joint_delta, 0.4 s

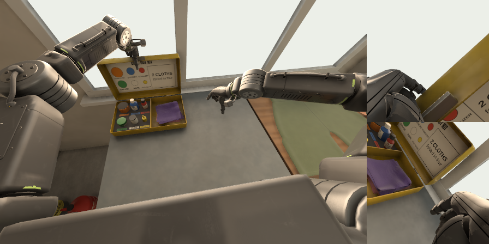R joints 105 68 -117 125 62 -46 44, 474 -211 173, 0 0 -100, 90 44 0, 61, tips 12 -11 103, 13 89 104, 5 37 62, -8 34 55, -18 33 50. L joints 93 16 -91 47 68 -57 37, 750 129 252, 7 1 -100, -100 0 -7, 59, tips 12 10 103, 13 -87 105, 6 -36 62, -8 -34 56, -18 -33 50. Torso joints 739. Base. Head -9 56. Camera 125 -12 596, 55 -8 -83, -15 -99 0

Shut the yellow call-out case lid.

R499501500502497500502500t500500501i500500500m500500499r500500500l500500500 L529628440787371506723501t500500500i500498500m500500500r500500500l500500500 T501 B500500500
